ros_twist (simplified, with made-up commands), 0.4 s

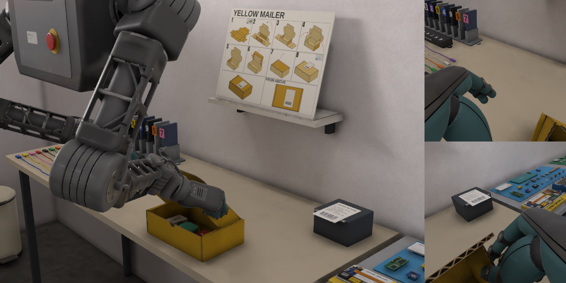R 275 -100 887, 54 38 -76, 57 -82 0, 0, tips 21 40 123, 24 57 126, 5 50 124, -10 43 55. L 238 173 908, 43 -40 -81, -63 -77 5, 96, tips 15 12 123, 24 -106 124, 7 -106 125, -10 -40 66. Base. Camera -525 -1048 1440, 62 73 -29, 76 -65 -1

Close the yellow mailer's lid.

right_twist: {linear: {x: 0.000, y: 0.000, z: 0.000}, angular: {x: 0.00, y: 0.00, z: 0.00}}
right_gripper: {position: 0.000}
right_thumb: {thumb_x: 0.003, thumb_y: 0.002, thumb_z: 0.000}
right_index: {index_x: 0.001, index_y: 0.002, index_z: 0.002}
right_middle: {middle_x: 0.000, middle_y: 0.000, middle_z: 0.000}
right_ring: {ring_x: 0.000, ring_y: 0.000, ring_z: 0.000}
left_twist: {linear: {x: 0.055, y: 0.009, z: -0.004}, angular: {x: 0.02, y: 0.42, z: -0.58}}
left_gripper: {position: 0.096}
left_thumb: {thumb_x: 0.000, thumb_y: 0.000, thumb_z: 0.000}
left_index: {index_x: 0.000, index_y: 0.000, index_z: 0.000}
left_middle: {middle_x: 0.000, middle_y: 0.000, middle_z: 0.000}
left_ring: {ring_x: 0.000, ring_y: 0.000, ring_z: 0.000}
cmd_vel: {linear: {x: 0.000, y: 0.000}, angular: {z: 0.000}}
